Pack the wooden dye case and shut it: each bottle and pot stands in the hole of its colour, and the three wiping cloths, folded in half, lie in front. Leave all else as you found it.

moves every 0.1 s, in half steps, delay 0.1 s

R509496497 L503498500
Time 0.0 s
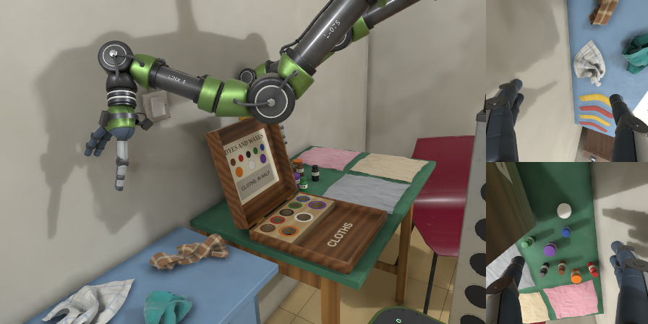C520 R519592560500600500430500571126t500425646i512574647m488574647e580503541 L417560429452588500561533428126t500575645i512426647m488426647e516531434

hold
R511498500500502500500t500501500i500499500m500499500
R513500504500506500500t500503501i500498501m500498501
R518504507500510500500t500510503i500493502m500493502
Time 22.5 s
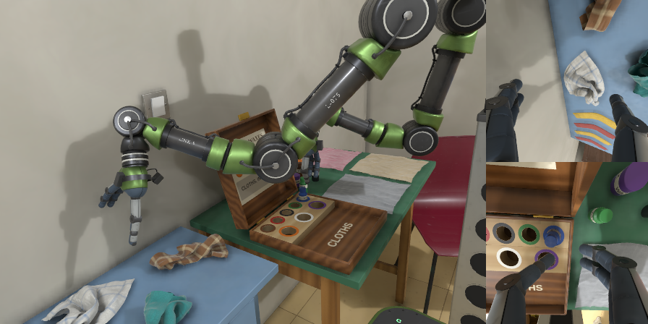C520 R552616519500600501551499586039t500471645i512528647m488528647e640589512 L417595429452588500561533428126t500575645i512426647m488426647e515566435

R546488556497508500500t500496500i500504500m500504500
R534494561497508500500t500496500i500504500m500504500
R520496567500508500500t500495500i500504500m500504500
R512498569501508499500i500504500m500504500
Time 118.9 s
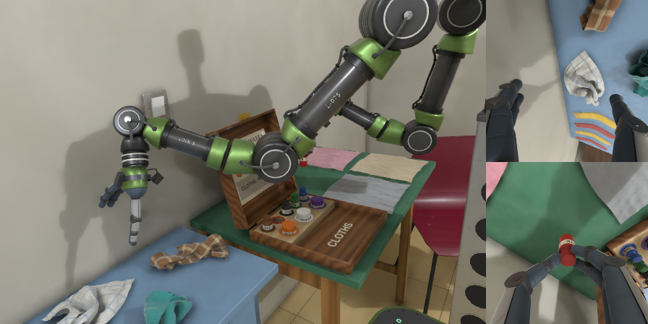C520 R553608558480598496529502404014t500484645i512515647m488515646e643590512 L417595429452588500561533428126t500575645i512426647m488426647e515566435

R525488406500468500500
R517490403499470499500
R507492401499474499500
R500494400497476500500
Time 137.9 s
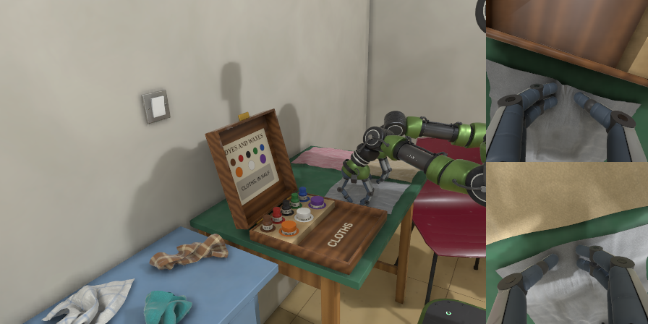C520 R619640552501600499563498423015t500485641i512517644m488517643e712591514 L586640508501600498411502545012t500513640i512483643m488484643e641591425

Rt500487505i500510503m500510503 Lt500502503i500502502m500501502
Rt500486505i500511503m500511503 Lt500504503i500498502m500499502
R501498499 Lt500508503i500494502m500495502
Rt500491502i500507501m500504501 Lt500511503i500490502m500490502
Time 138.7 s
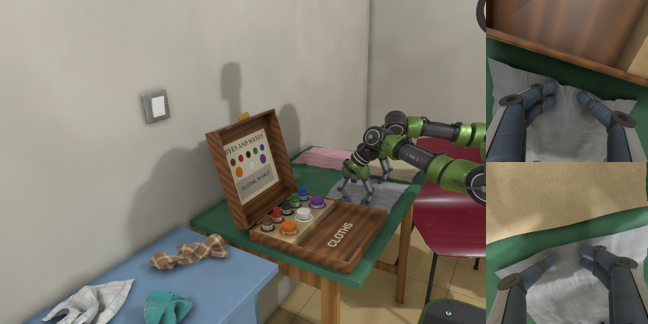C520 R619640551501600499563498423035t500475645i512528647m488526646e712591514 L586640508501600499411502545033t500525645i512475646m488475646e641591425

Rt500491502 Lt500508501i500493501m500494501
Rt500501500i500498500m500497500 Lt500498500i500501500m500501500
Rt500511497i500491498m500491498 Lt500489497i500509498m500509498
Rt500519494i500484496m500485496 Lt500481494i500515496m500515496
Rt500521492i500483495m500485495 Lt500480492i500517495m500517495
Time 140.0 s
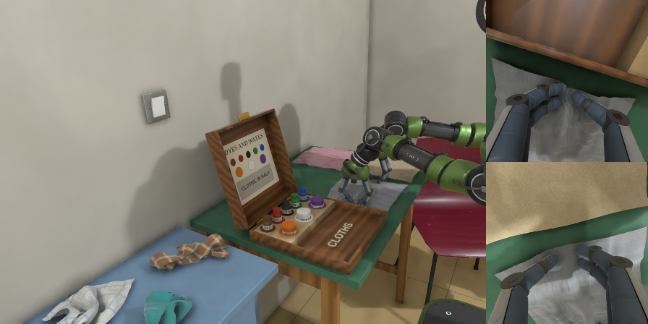C520 R619640551501600499563498423025t500479645i512521646m488522646e712591514 L586640508501600498411502545017t500517644i512483645m488483645e641591425

Ri500503501 Lt500508502i500492502m500492502
Rt500493502 Lt500507502i500493502m500493502
Rt500496501i500501500 Lt500504501i500497501m500497501
Rt500505499i500495499m500496499 Lt500494498i500505499m500505499
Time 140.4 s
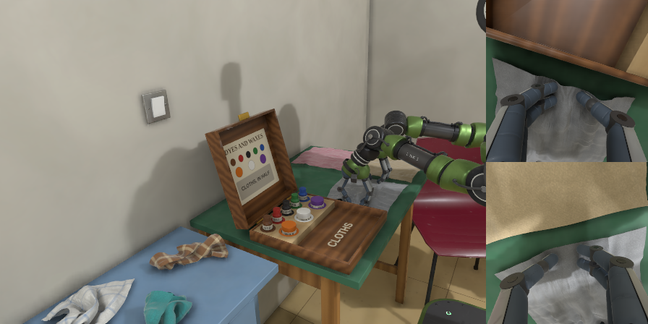C520 R619640551501600499563499423027t500478645i512523647m488522646e712591514 L586639509501600499411502545028t500523645i512478647m488478647e641591425

Rt500512496i500490497m500491497 Lt500485494i500512496m500512496
Rt500517494i500486496m500487496 Lt500479491i500517494m500517494
Rt500514495 Lt500484494m500515495
Rt500504499i500495499m500496500 Lt500494499i500506499m500506499
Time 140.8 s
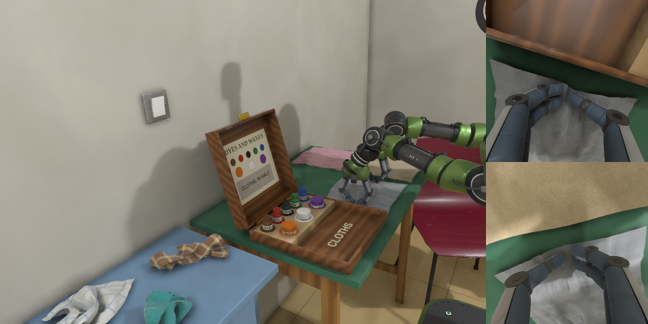C520 R619640552501600499563498423002t500493640i512511643m488511643e712591514 L586640509502600498411502545000t500506638i512491642m488491642e641591425

Rt500488505i500507503m500507503 Lt500502502i500500501m500501501
Rm500509504 Lt500505504i500497503m500497502
Rt500491504i500505503m500505503 Lt500509505i500494503m500494503
Ri500503501 Lt500510505i500492504m500492503
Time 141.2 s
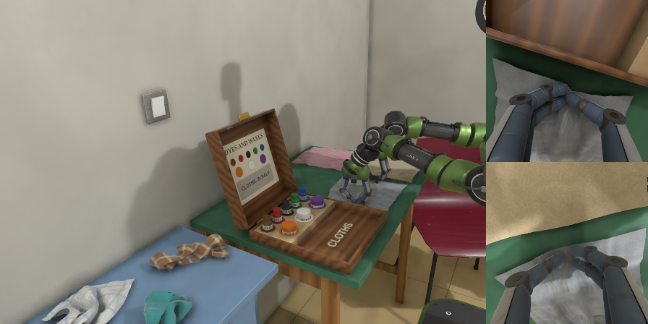C520 R619640551501600499563498423014t500485644i512516646m488517646e712591514 L586640508501600498411502545002t500509642i512490644m488490644e641591425

Rt500501500i500499500m500498500 Lt500508504m500494503
Rt500506498i500495498m500494498 Lt500507503i500493503m500495502
Rt500511496i500491497m500491497 Lt500505502i500496502
Rt500516493i500486495m500486495 Lt500498499i500502499m500502499
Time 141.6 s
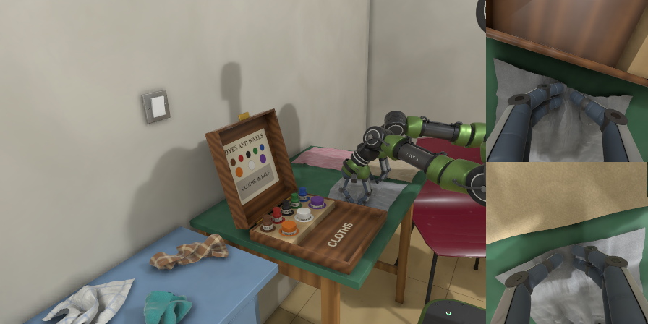C520 R619640551501600499563498423006t500489643i512512645m488512645e712591514 L586640508501600498411502545011t500514644i512486646m488486646e641591425

Rt500514494i500488496m500488496 Lt500492497i500507498m500507498
Rt500490504i500506503m500506502 Lt500489496i500509497m500509497
Rt500492506i500505504m500504504 Lt500489495i500510496m500510496
Rt500494505i500502503m500502503 Lt500488494i500512495m500511496
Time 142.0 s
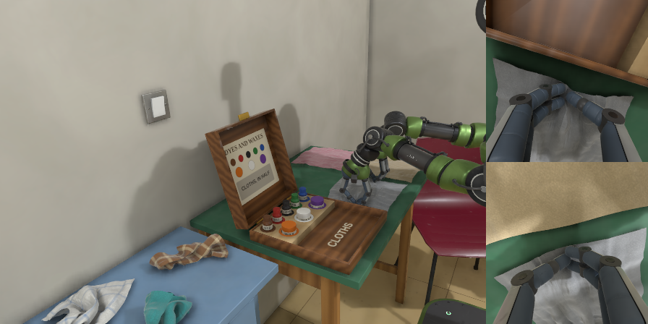C520 R619640551501600499563498423001t500491643i512509645m488509645e712591514 L586640508501600498411502545000t500505641i512491644m488492644e641591425

Ri500499502 Lt500489495i500512496m500510497
Rt500502502i500497501m500497501 Lm500510496
Rt500503501i500496500m500496500
Ri500495500m500495500 Lt500491496i500511496m500511496
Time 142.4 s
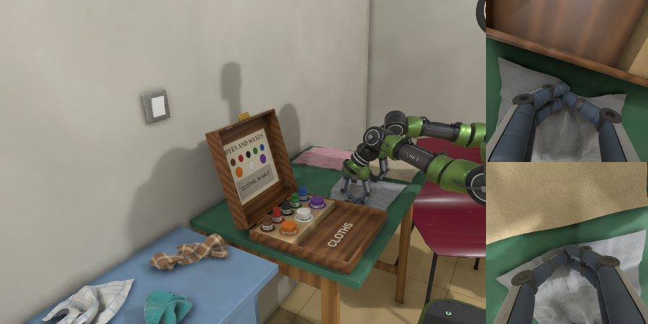C520 R618639552501600499563499423000t500492646i512507647m488507647e711591514 L586640508501600498411502545000t500503640i512493644m488493644e641591425

Rt500505500i500495500m500495500
Rt500501500i500495500m500495500 Lt500490495i500511495
Rt500502499i500499499m500499499 Li500512495m500511495
Rt500510496i500493497m500493497
Rt500518491i500488494m500488494 Lt500490495
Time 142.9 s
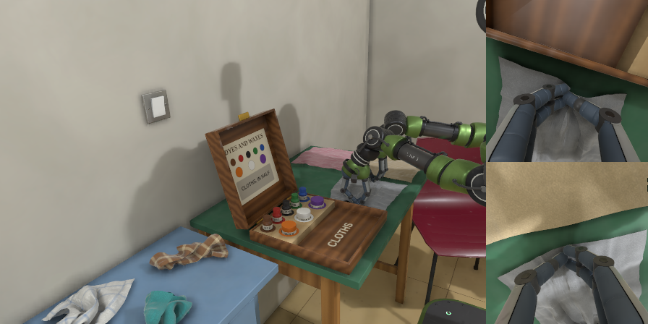C520 R618639552501600499563499423000t500493646i512503647m488503647e711591514 L586640508501600498411502545000t500503641i512494645m488493645e641591425

Rt500522488i500484492m500484492
Lm500511495
Lt500491495i500511495
hold
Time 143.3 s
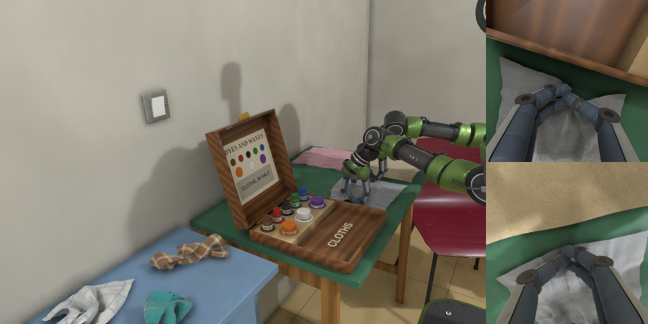C520 R618640551501600499563498423000t500497644i512501646m488501646e711591514 L586640508501600498411502545000t500501640i512495644m488495644e641591425

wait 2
R501494499
R501486499
R494484497
R489488494t500517490i500487493
R489494494t500507495i500497497m500496497
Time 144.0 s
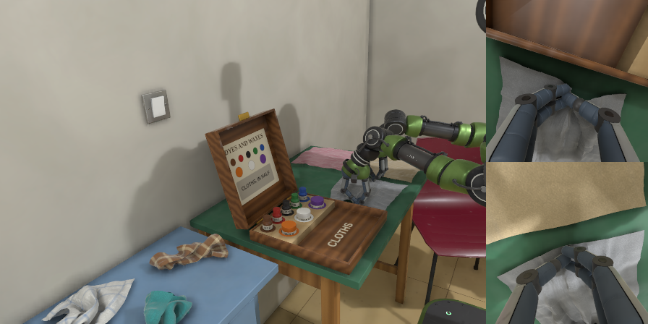C520 R618638551501600499563498423000t500497644i512501646m488501646e711591514 L586640508501600498411502545000t500501640i512495644m488495644e641591425

R493498496t500487500i500515500m500515500
Rt500475502i500523501m500523501
Rm500521501
Rt500481501i500520501m500520501
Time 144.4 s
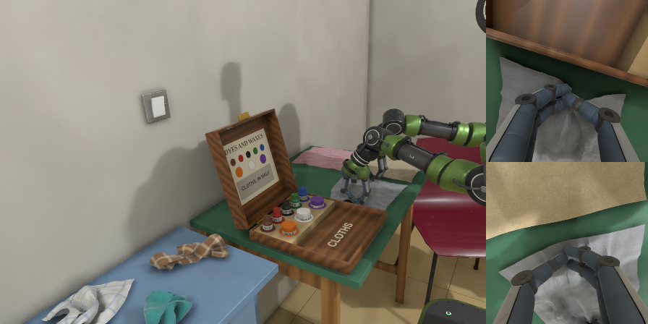C520 R617638551501600499563498423015t500482645i512515646m488515646e710591515 L586640508501600498411502545000t500501640i512495644m488495644e641591425

Rt500490500
hold
hold
hold
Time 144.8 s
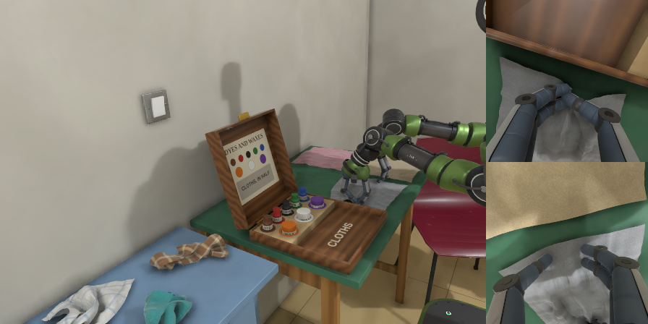C520 R617638551501600499563498423044t500469645i512530646m488530647e710591515 L586640508501600498411502545000t500501640i512495644m488495644e641591425

hold
R501504499
R501510499
R501514499
R501514499
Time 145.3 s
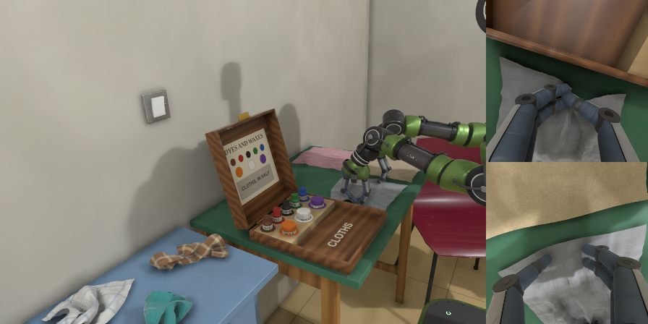C520 R617639551501600499563498423045t500468645i512530646m488530647e710591515 L586640508501600498411502545000t500501640i512495644m488495644e641591425

R501510499
R501508499
hold
hold
hold
